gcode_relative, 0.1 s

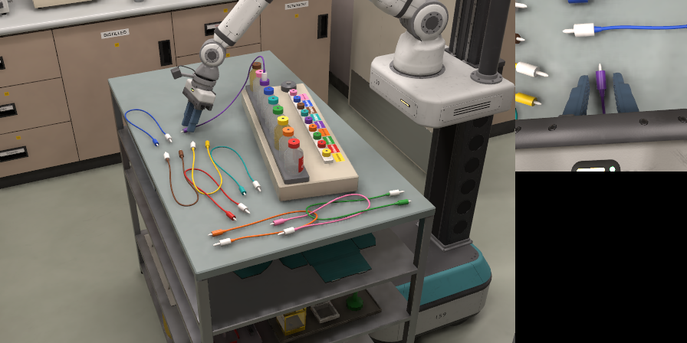R 762 -99 23, 41 3 -91, 9 -100 0, 30. Base. Camera 1173 1487 924, -30 -78 -55, -92 38 -3

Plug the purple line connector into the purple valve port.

G91 G1 X0.0 Y-0.1 Z-1.8 A0.0 B0.0 C0.0 S0.0
